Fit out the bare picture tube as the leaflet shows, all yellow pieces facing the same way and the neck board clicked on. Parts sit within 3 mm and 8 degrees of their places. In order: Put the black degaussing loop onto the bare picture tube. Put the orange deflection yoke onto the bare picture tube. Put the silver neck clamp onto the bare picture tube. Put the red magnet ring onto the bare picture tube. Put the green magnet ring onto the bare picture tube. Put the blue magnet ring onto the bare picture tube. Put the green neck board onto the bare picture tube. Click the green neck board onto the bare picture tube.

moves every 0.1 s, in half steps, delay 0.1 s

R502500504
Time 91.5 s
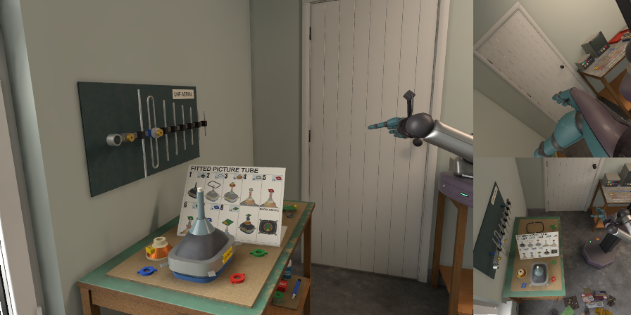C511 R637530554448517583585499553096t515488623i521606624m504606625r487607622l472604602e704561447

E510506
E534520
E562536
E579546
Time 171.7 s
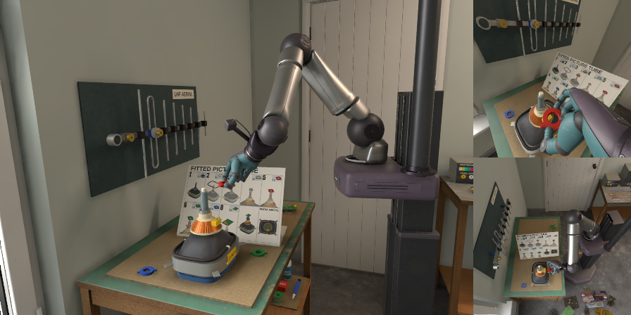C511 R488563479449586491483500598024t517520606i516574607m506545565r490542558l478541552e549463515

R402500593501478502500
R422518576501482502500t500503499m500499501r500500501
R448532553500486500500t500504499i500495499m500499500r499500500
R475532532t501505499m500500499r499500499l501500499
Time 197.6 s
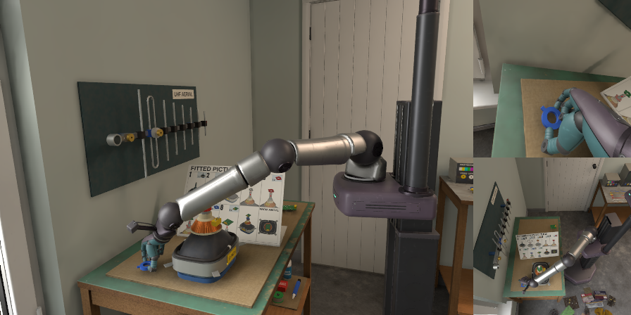C511 R425630486484598490447500585023t516520607i517573607m506544569r490540561l479540555e530539474

R532348506500462500500t500504499i500497499m500500497r500501497l500500498
R536346507500458500500t500503499i500498500m500500497l500501498
R539346508500454500500t500504499i500496499m500501498
R543348509500452500500t500503499i500497499m500501498r500501499
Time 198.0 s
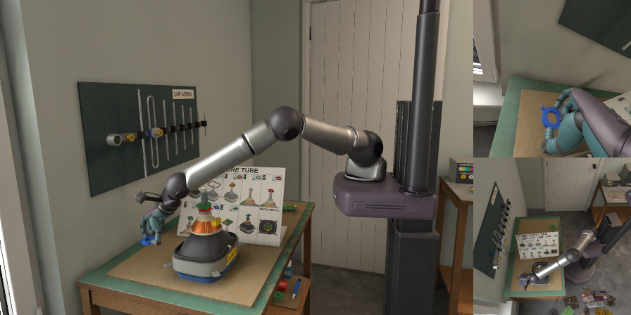C511 R429608487485598487433500575023t516520606i516574607m506544565r490541558l479541552e535515474

R546348510500450500500m500501500r500502500
R552350510500450500500m500500501r500501500l500500501
R559352512500450500500t500502500r500500501
R572360514500450500500
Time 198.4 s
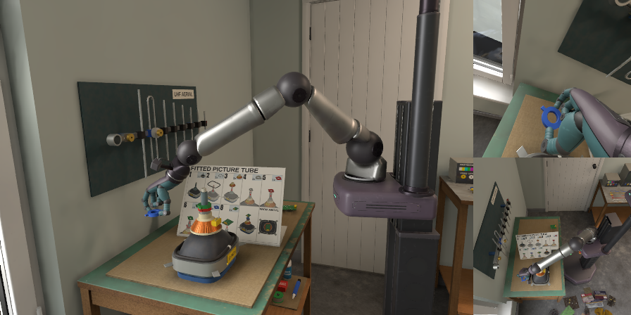C511 R435585488489598484417500556024t516520606i516574607m506545565r490542558l478541552e544492484

R585372516500450500500
R607400519500450500500t500504499i500496499
R625428522500452500500t500505499i501495499m500500499r499501499l501500499
R638462524500454500500m500500498r499501498
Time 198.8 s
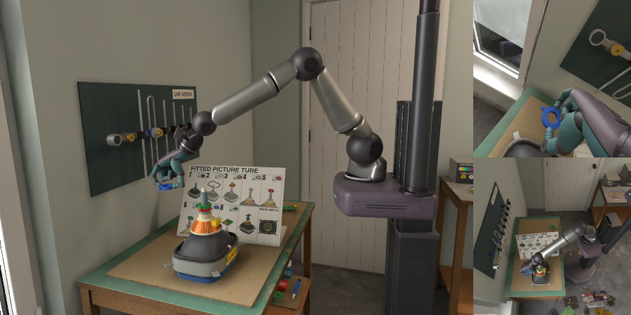C511 R447566491493598482406500533024t516520607i516574607m506544565r490542558l478541553e556475500

R638488524500458500500t501506499i501494499
R616516521499466498500t501507498i501493498l500501499
R585532516499474498500
R549532509499484498500t501508498i501493498r500501499
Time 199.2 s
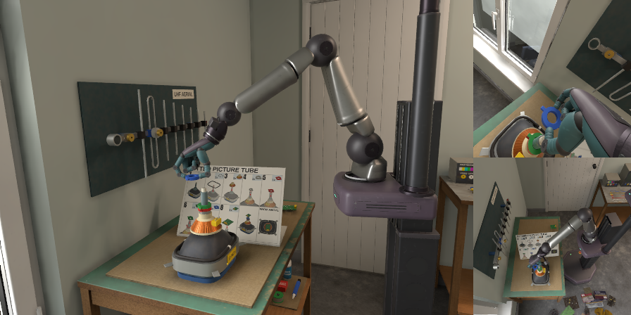C511 R467562494497598481401499511024t516520607i517573607m506544563r490543557l478541551e570465514

Rt500506499i500495499m500501499
R511508503500496500500t500504499i500497499m500501500
Rm500500501r500499501l500499501
Rm500499502r500499502l501499502
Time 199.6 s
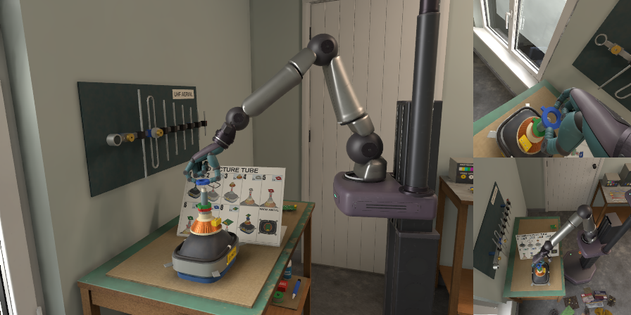C511 R473566495499598481400500504024t516520607i516573607m506545563r490543556l478542551e572464518

Rm500499502
R503500501
R503508501498504501500
R503514501496508499500
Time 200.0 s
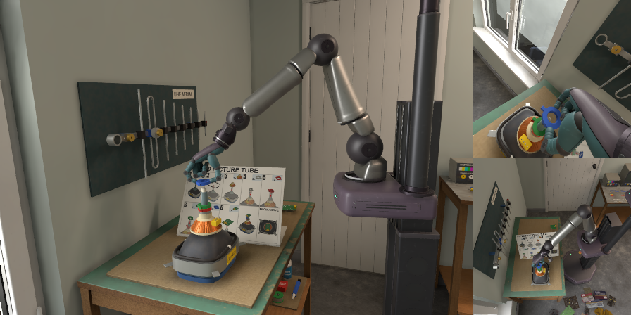C511 R473566495499598481400500504024t516520606i516574607m506544565r490542558l479541553e572464518

R503522501496510499500
R503526501
R503528501
R503530501
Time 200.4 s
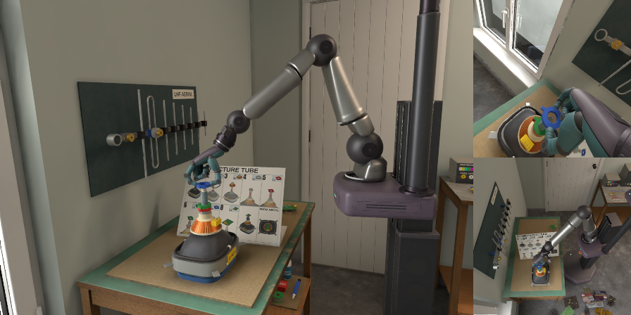C511 R473569495499598479400501508024t516520606i516574607m506544565r490542558l479541553e570465517

R503530503492500501500
R503530503486500502500
R503528503478500503500
R503524503476500504500
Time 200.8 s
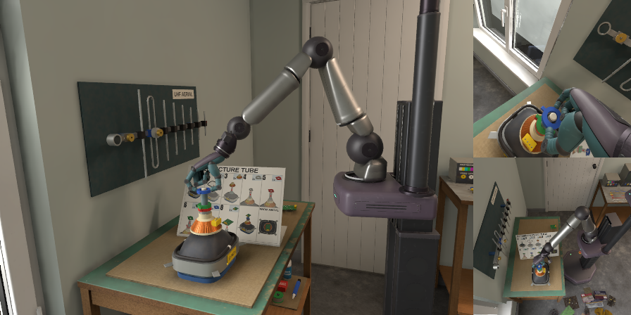C511 R473574495499597477400501508024t516520606i516574607m506544565r490542558l479541553e567466519

R503524503475500502500
R503522501473500502500
R503522501475500502500
R503522501475500502500
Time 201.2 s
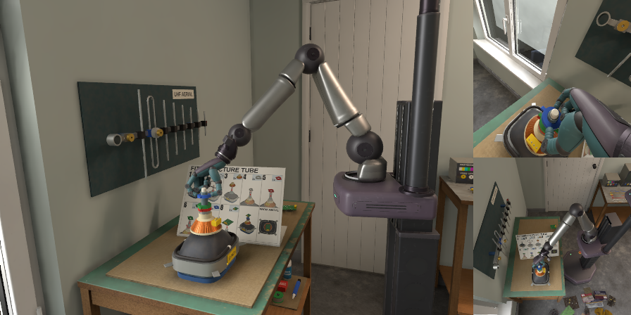C511 R473578494498594465400500508024t516520606i516574607m506544565r490542558l479541553e564470532

R503520501476500504500
R503518501478500503500
R501516502482500502500
R501514502486500502500
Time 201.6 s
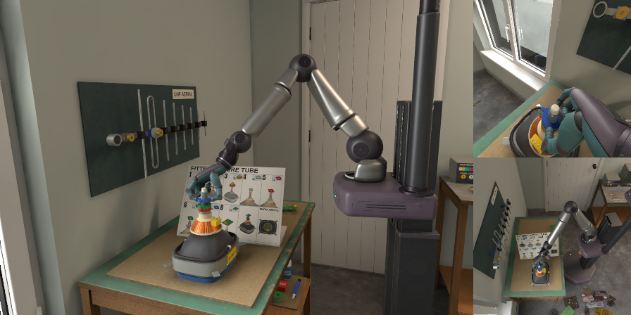C511 R473581494497589454400500508024t516520606i516574607m506544565r490542558l479541553e561476546

hold
hold
hold
R503500501
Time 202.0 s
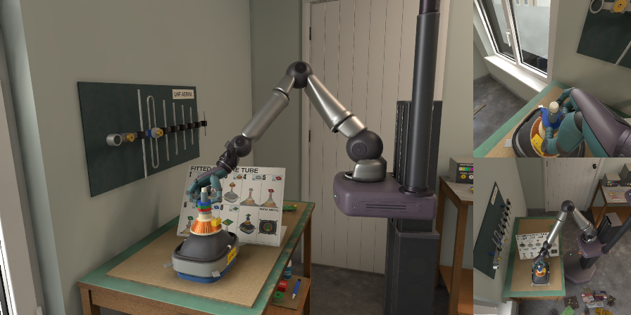C511 R473583494496586449400500508023t516520606i516574607m506544565r490542558l479541553e560481553

hold
hold
Rt500502500i500498500
Rt499500500i500499500
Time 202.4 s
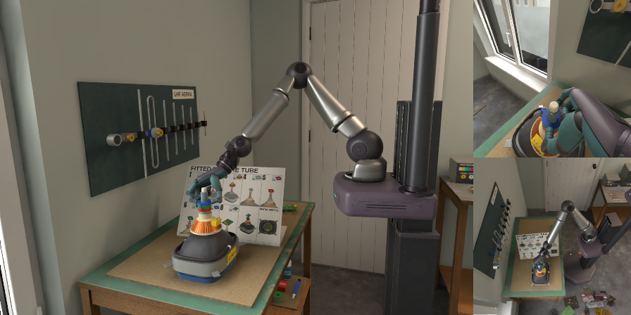C511 R473583494496586448400500508023t516520606i516574607m506544565r490542558l479541553e560481553

Rt499498500i500502500
Rt499496500i499504500
Rt499492504i499507505m500500502r500500502l500500502
Rm500499505r500500503
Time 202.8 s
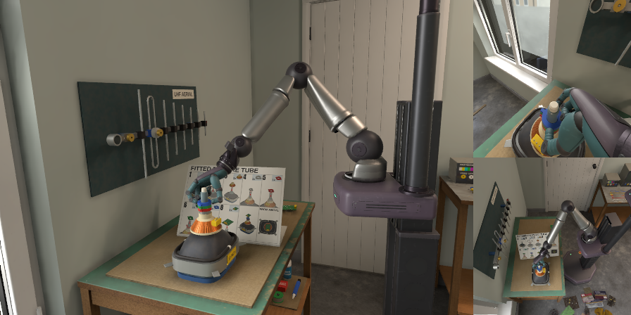C511 R473583494496586448400500508027t515518606i516576607m506544565r490542558l479541553e560481553

Rt500496503m500500506r500501503l501497503
Rm500500506r500500502l501498503
R503494501m500500504r500500502l500499504
R503486503i500500499r500500502
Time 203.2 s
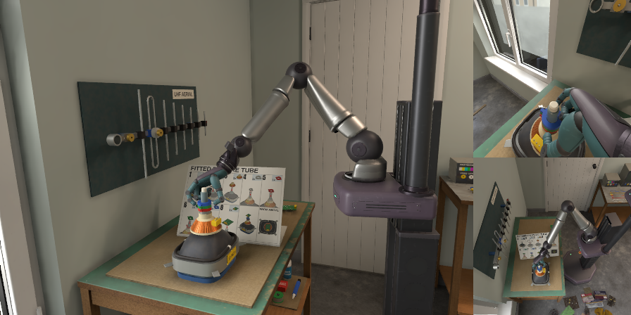C511 R473583494496586448400500508036t515512610i515582612m506544571r490543562l479539556e560481553

R503472509m500500502r500500502l500500502
R504458520
R503436535500504500500r500499501
R502414552500512500500
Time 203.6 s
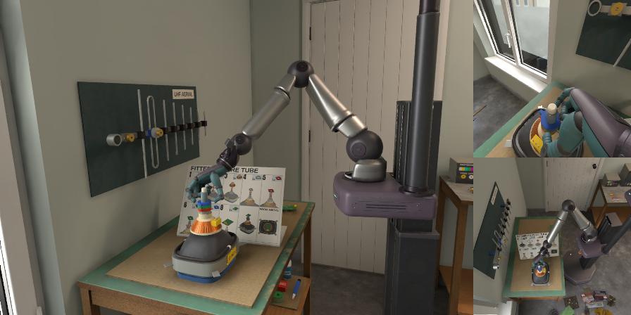C511 R473580495496586448400500508035t515512610i515582612m506544574r490542564l478539559e562479553

R498402577500520500500r500499501
R496408602500528500500r500499501
R493424626498532501500
R494444641498534501500r500499501
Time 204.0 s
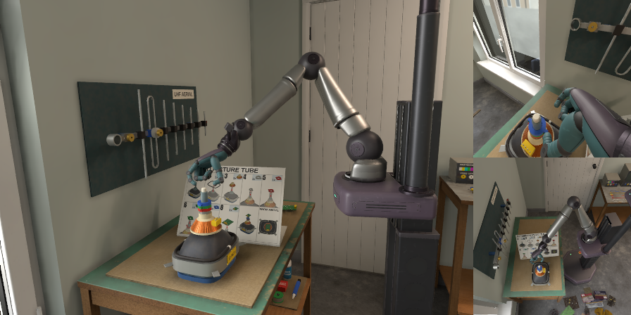C511 R472567504492586449401500516036t515512610i515582612m506544574r490541565l478539559e572472551

R495460651498534501500
R498472654498536501500
R501482657498538501500
R508488658498538501500
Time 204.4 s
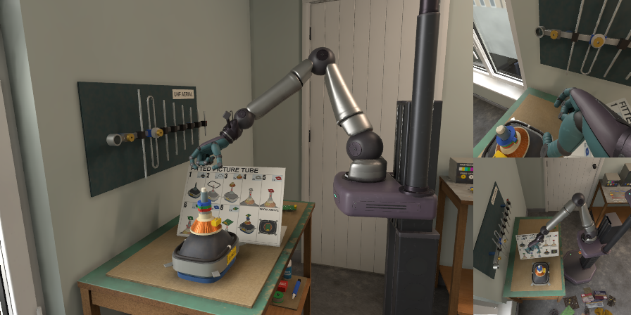C511 R471560526482585451406500533036t515512610i515582612m506544574r490540566l478539559e580469552

R513492656500540500500
R520496658500540500500
R529498653500540500500
R539500651498542501500
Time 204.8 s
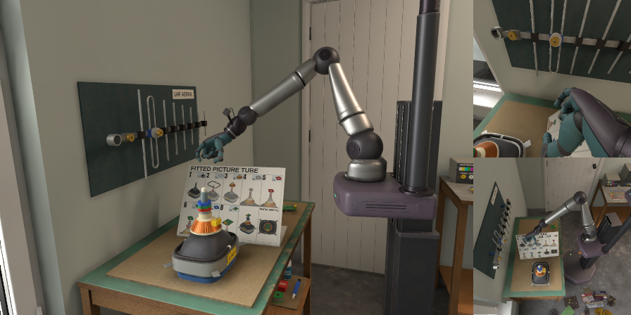C511 R471559550473585454414500552036t515512610i515582611m506544574r490540566l478539559e585469554

R551500649499542503500
R564504643501542502500
R577508637501542502500
R590514626500544500500
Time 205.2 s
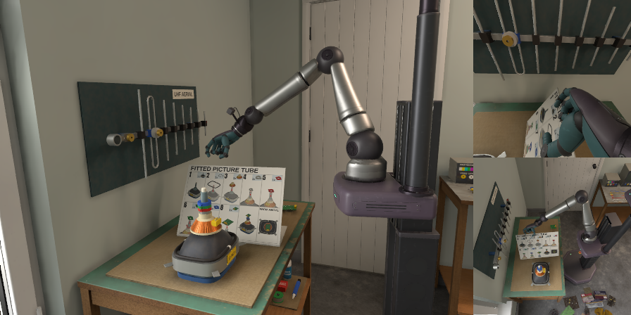C511 R477559573463584461427500569036t515512610i515582612m506544574r490540566l478539559e589468555

R601522616498544501500
R612532604498544501500
R621540591501544502500
R629548578501542502500
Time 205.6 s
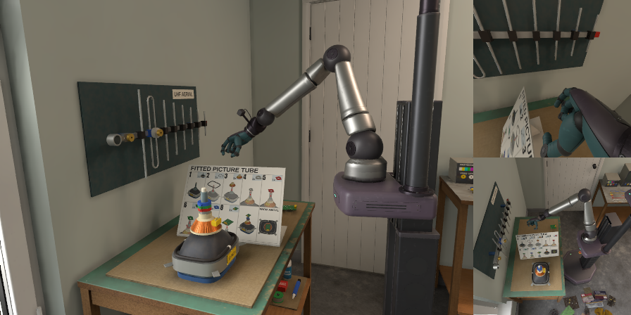C511 R491562592455584469445500583036t515512610i515582611m506544574r490540566l478539559e596467556

R633556566501542502500
R636564554501542502500
R635570544500542500500
R633576534500542500500
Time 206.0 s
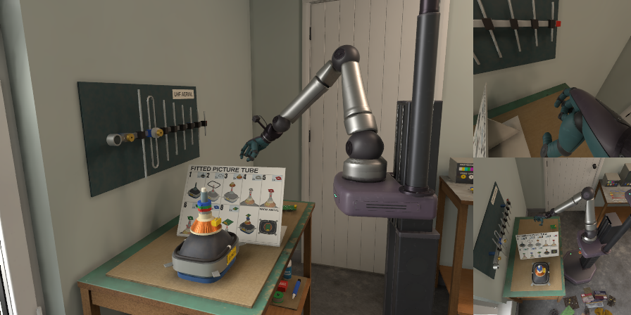C511 R510570603448583480464500593036t515512610i515582611m506544574r490540566l478539559e604467558

R633582526500540500500
R631586522501540502500
R630590518501538502500
R629590514499538503500
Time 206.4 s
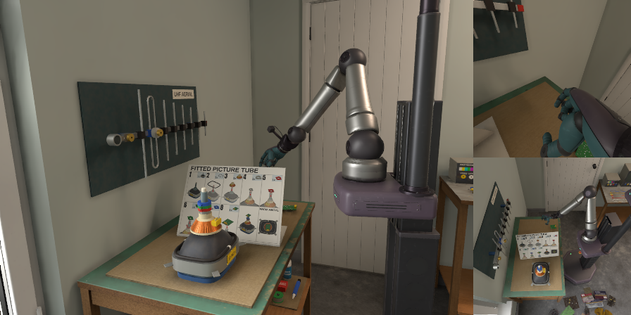C511 R529582609445583492485500599036t515512610i515582611m506544574r490540566l478539559e612471563

R626594511499538503500
R623596508500536500500e564572565
R620600507500534500500e565584569
R613604505500532500500e567594569
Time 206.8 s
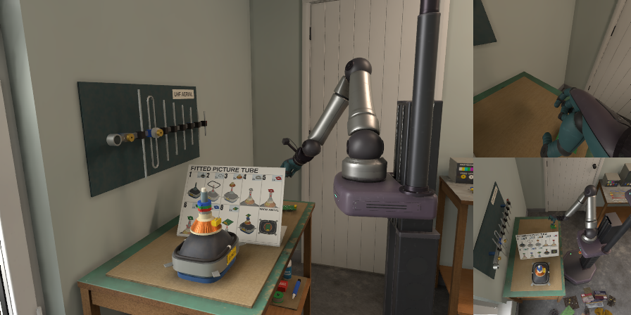C511 R548596612443582503505500600036t515512610i515582611m506544574r490540566l478539559e621479572

R598600503500530500500e557596565
R573592503500524500500
R547570503500518500500
hold
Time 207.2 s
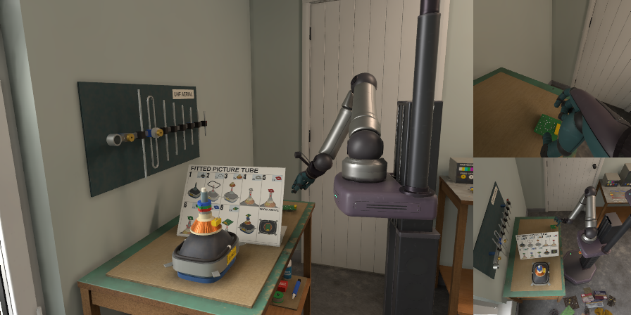C511 R564611613444582511520500598036t515512610i515582611m506544574r490540566l478539559e631493582

hold
R504506499
hold
hold
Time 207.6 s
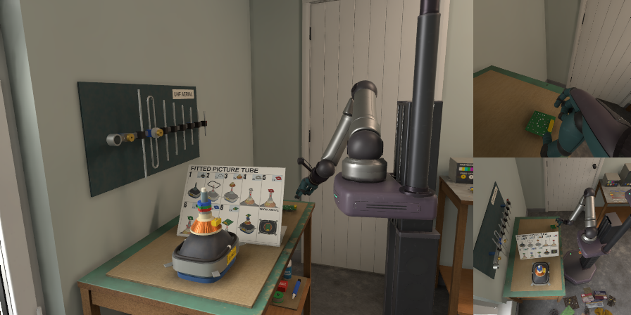C511 R567616614445582514525500597036t515512610i515582611m506544574r490540566l478539559e632499585

hold
hold
hold
R497500497
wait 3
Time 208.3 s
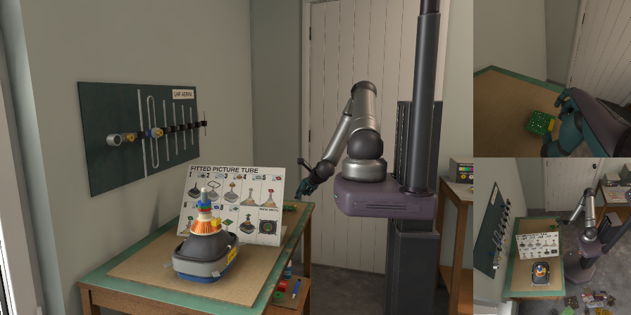C511 R567616614445582514525500597036t515512610i515582611m506544574r490540566l478539559e632499586

hold
Rt500500501i499501502
Rt501496507i499506508
Rt502488512i499515512
Rt501481511i500519509
Rt499481506i501515504
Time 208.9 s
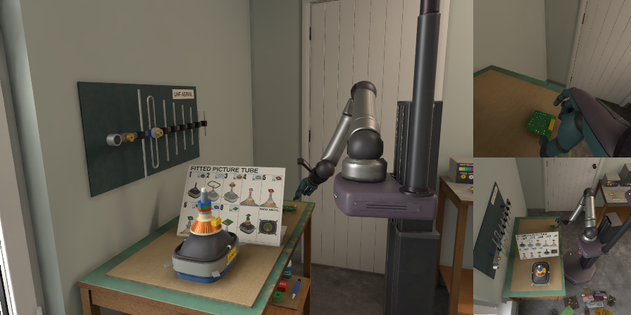C511 R567616614445582514525500597050t517504620i514594622m506544574r490540566l478539559e632499586

Rt501488501i502508500
Rt499495499
Ri500501500
hold
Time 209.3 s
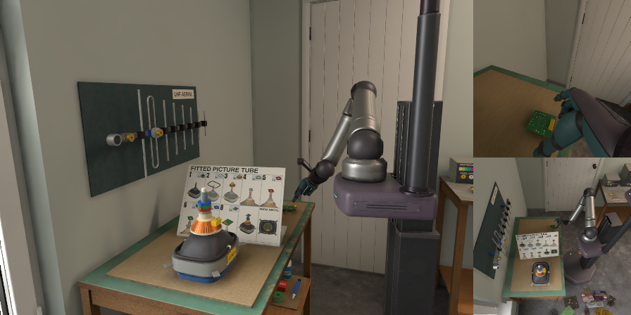C511 R567616614445582514525500597071t516488623i516605624m506544574r490540566l478539559e632499586

hold
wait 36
R488516508t500508502i500495502
R476534516t500511502i500488502
R469550521
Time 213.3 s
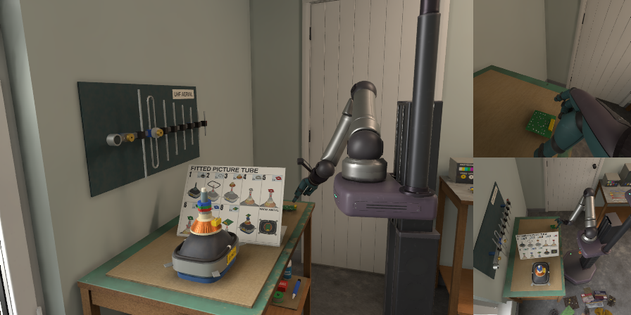C511 R567617614445582514525500597070t515489623i515605624m506544574r490540566l478539559e632499586

R471556520i500495500
R477552514t500503500i500497500
R484546509t500503500i500497500
R491538503t500503500
